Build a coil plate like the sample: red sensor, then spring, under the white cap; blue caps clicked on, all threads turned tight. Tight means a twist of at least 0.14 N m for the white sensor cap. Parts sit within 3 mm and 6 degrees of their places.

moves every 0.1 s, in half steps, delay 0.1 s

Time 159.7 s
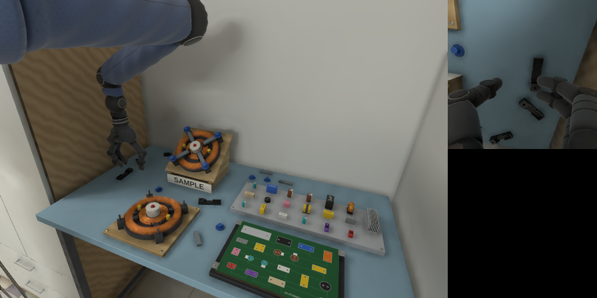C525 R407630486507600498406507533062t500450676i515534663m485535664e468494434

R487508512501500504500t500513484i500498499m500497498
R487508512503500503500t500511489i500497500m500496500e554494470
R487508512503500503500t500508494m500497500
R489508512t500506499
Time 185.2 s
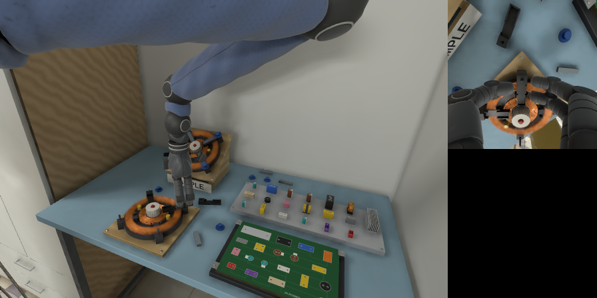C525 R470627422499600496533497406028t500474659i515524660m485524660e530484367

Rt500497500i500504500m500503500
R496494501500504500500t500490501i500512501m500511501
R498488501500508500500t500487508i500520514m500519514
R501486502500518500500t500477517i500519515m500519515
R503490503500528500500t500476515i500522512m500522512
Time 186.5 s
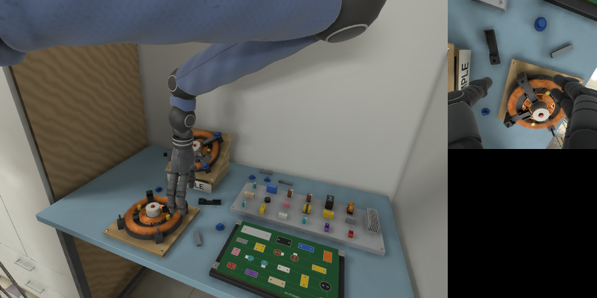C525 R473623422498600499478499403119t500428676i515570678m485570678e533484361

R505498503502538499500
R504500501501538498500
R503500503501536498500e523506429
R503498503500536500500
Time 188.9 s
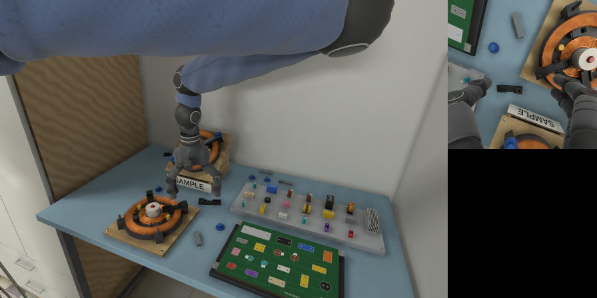C525 R481621425505600500401505510120t500428676i515570678m485571678e534489358

R505502503499538498500e520506438
R503502503499538498500
R502502506499538498500
R504502505499538498500
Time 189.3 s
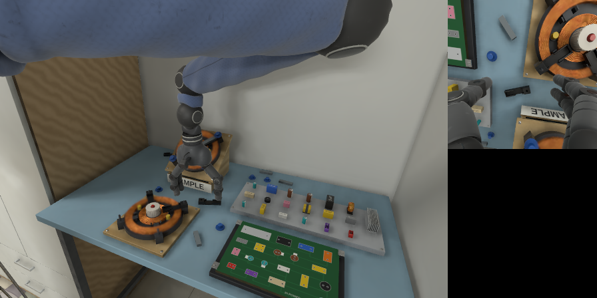C525 R483621426506600499407506537120t500428676i515570678m485571678e534490359

R505502503498538499500
R505502503498538499500
R504502505499536498500e522510438
R504504505499536498500
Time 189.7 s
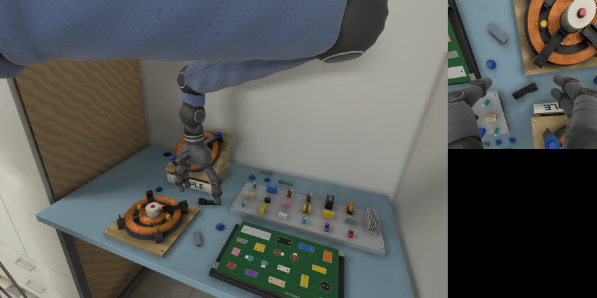C525 R485622426506600496422507562120t500428676i515570678m485571678e534492359

R503504503498538499500
R503504503498538501500
R504504505500538500500e522510438
R503506503498538499500
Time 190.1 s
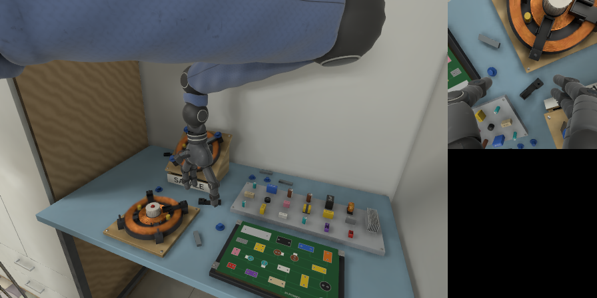C525 R486622427505600494443508582120t500428676i515570678m485571678e534493359

R503506503498538499500e517486451
R505506503498536499500e517482451
R504504505500536500500
R503508503498538501500
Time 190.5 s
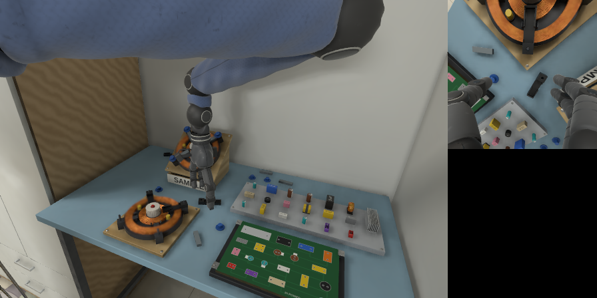C525 R488623428503600491468509594120t500428676i515570678m485571678e533490361

R505510503498538501500
R505514505498534501500e521516442
R503520503499526498500
R499524502499516498500
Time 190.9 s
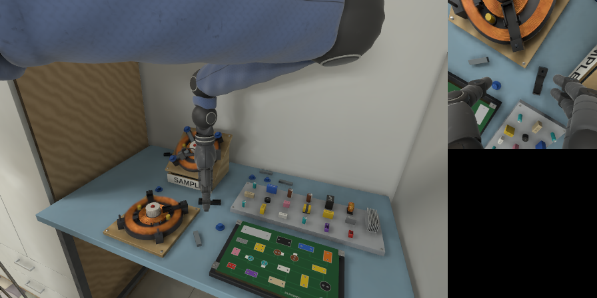C525 R490625428500599490495510599120t500428676i515570678m485571678e534493360

R496522501
R496516501500502500500
hold
R496504499
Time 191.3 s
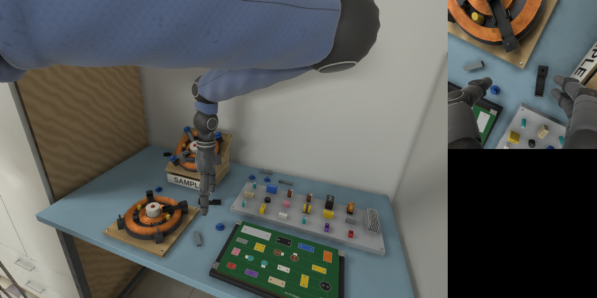C525 R490630428500599489503511599120t500428676i515570678m485571678e533495361

hold
hold
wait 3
R498508501
R498516501
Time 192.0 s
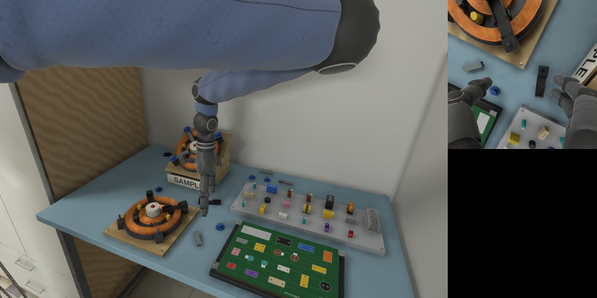C525 R490630428500599490503510599120t500428676i515570678m485571678e533496361

R498524501
R496526501
R496520501
R496512501
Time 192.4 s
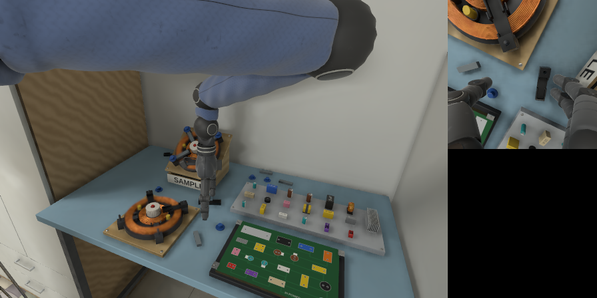C525 R490635428500599489503511599120t500428676i515570678m485571678e533499361

R499506496
R499504490
R503502482
R504500478e525500426
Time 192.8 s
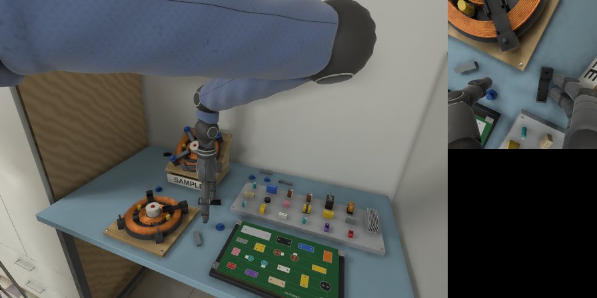C525 R491636427500599490503510599120t500428676i515570678m485571678e533500360

R506500477e526496422
R506500477e524500425
R505502480e523500427
R504500484e520504432
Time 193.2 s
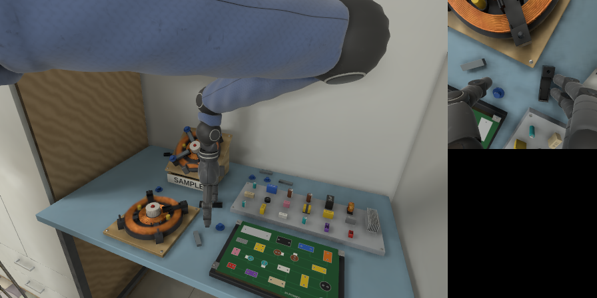C525 R493636422500599490503510599120t500428676i515570678m485571678e535498355

R500492494
R496486501
R493474506
R493466506
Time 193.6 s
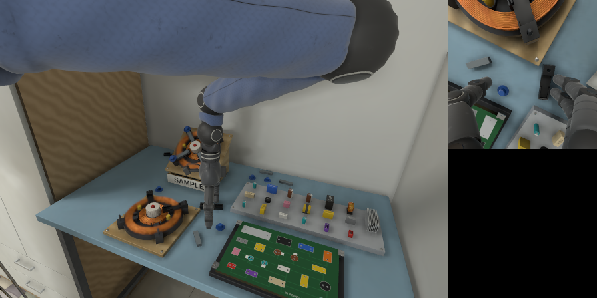C525 R493635420500599490503510599120t500428676i515570678m485571678e536497353

R495476504
R495492504
hold
hold
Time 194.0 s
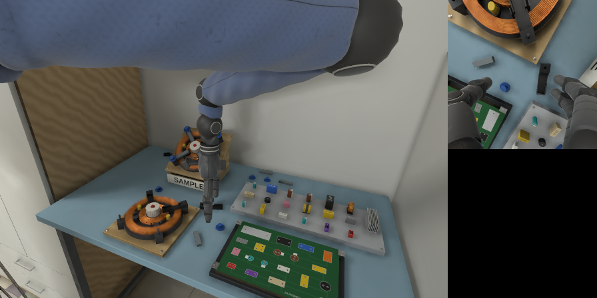C525 R493630421500599490503510599120t500428676i515570678m485571678e536495353

Rt500505500i500495500m500495500
Rt500513500i500487500m500488500
R495500504501498502500i500487500m500488500
R493500506502498501500i500487500m500488500
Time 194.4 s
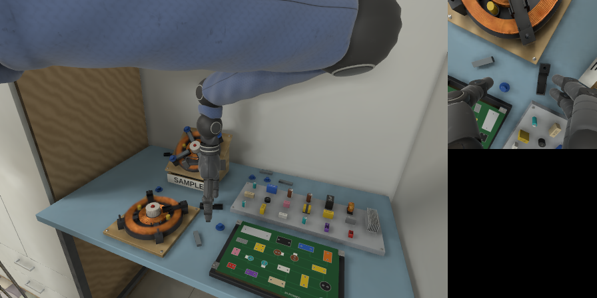C525 R493630421500599490503510599110t500433676i515565678m485566678e536495353

R494502508t500504500i500487500m500488500
R492502509502500499500t500503500i500487497m500488499
R493502510504500499500t500506500i500488492m500488494
R491504511504500499500t500508500i500487485m500488488
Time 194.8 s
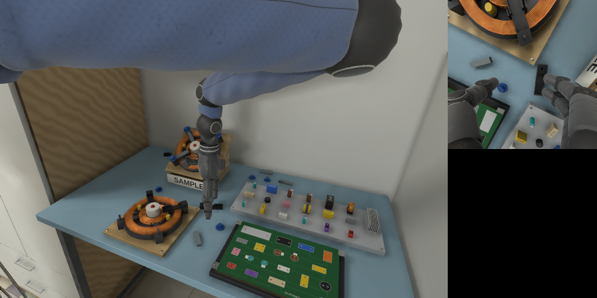C525 R492630422500600491502509600086t500442676i515549677m485551678e536495353

R491504513504500501500t500509499i500488486m500487484
R490504515506500500500t500512492i500489491m500489488
R490504515506500500500t500512487i500492496m500489494
R488506516506500500500t500513484i500498498m500497498
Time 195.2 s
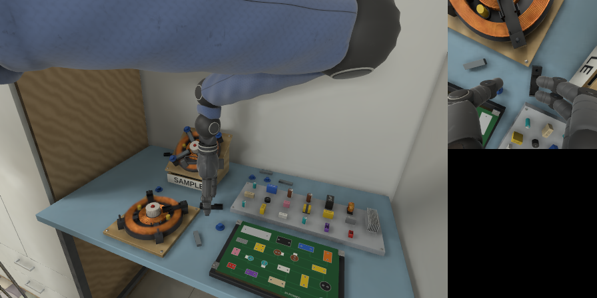C525 R491630425500600495502505600058t500453674i515533661m485534662e536496353

R488506516508500500500t500511489i500497499m500496499
R488506516508500500500t500508495e517506441
R490506515506500500500t500506499m500498500e515508444
R490506515504500501500t500495505i500498500m500498500e515514444
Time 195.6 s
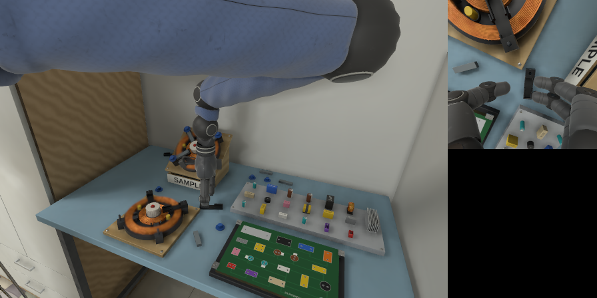C525 R490631429500600500502500600038t500468659i515528660m485528660e536497353

R491508511504500499500t500501501i500493498m500493498e517514441
R492510509504500499500t500501499i500500501m500499500e517514441
R493506510504500501500t500510495i500498499m500498499e518506439
R492506509t500503498i500503501m500503501e519510436
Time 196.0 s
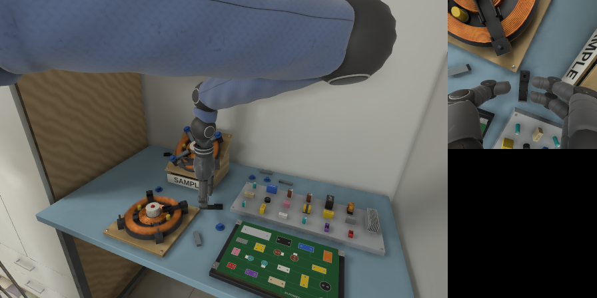C525 R489633431500600503502497600033t500469660i515524659m485524659e536498354

R493506506502500499500e518512439
R495508504502500499500e517510441
R495508504
R494508502
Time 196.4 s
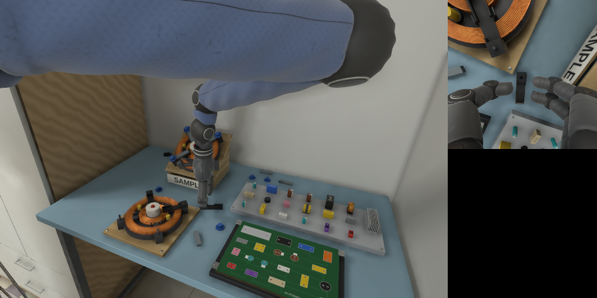C525 R488634433500600506502494600032t500472658i515526660m485526660e536499354

R496506501
R496504501
R496504501
R496504501
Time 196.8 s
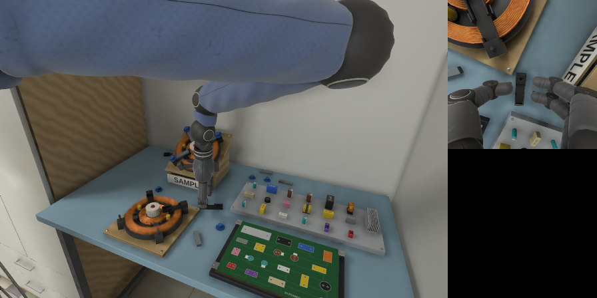C525 R488635433500600506502494600032t500472658i515527660m485527660e536500354

R496504501
R496504499
R496504499
hold
